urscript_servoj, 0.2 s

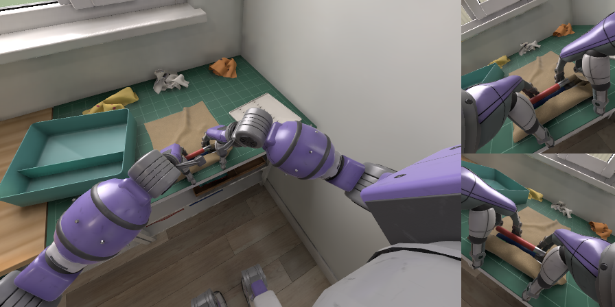R joints 42 37 -35 118 29 -68 38, 464 -104 17, -4 20 -98, 98 21 1, 91, tips 15 -6 125, 23 100 126, 6 100 126, -10 40 66. L joints 58 25 -62 116 9 -83 74, 453 -10 17, 1 -21 -98, -100 -4 0, 90, tips 15 6 125, 24 -99 126, 6 -100 125, -10 -40 66. Torso joints 428. Base. Head -23 56. Camera 152 -28 498, 51 -22 -83, -40 -92 0
servoj([0.7329, 0.6484, -0.6061, 2.0602, 0.5041, -1.1920, 0.6594]) # right
rq_move(14) # right
set_thumb([0.015, -0.006, 0.125]) # right
set_index([0.023, 0.100, 0.126]) # right
set_middle([0.006, 0.100, 0.126]) # right
set_ring([-0.010, 0.040, 0.066]) # right
servoj([1.0068, 0.4328, -1.0834, 2.0160, 0.1554, -1.4504, 1.2844]) # left
rq_move(15) # left
set_thumb([0.015, 0.006, 0.125]) # left
set_index([0.024, -0.099, 0.126]) # left
set_middle([0.006, -0.100, 0.125]) # left
set_ring([-0.010, -0.040, 0.066]) # left
set_torso([0.428])
set_base([0.000, 0.000, 0.0000])
set_head([-0.4088, 0.9835])

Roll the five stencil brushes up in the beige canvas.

servoj([0.7419, 0.6458, -0.6053, 2.0587, 0.5091, -1.1997, 0.6580]) # right
set_thumb([0.014, -0.006, 0.124]) # right
set_middle([0.006, 0.100, 0.125]) # right
servoj([1.0128, 0.4337, -1.0769, 2.0178, 0.1661, -1.4547, 1.2790]) # left
rq_move(17) # left
set_thumb([0.015, 0.005, 0.125]) # left
set_index([0.024, -0.098, 0.126]) # left
set_middle([0.006, -0.099, 0.125]) # left
set_ring([-0.010, -0.040, 0.065]) # left
